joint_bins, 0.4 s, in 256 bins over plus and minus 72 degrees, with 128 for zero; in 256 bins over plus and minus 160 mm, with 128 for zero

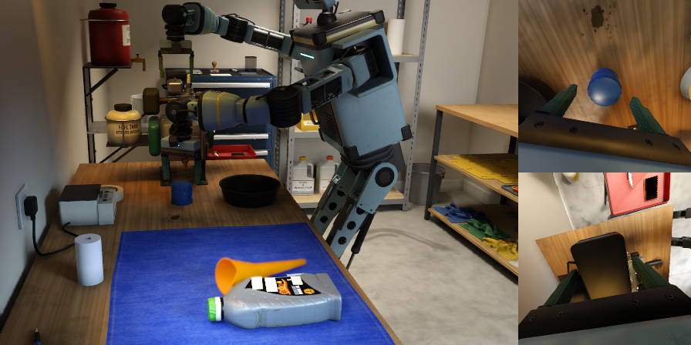R joints 125 14 -93 58 -78 99 135, 601 -115 1128, 0 0 -100, -100 1 0, 95. L joints 87 32 -71 61 70 -87 86, 609 296 861, 0 0 -100, 86 -51 0, 95. Torso joints 461. Base. Camera 685 1890 1353, -19 -94 -29, -98 19 2

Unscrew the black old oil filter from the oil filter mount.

132 134 132 137 130 129 122 220 128 128 128 128 128 128 128 221 128 128 128 128
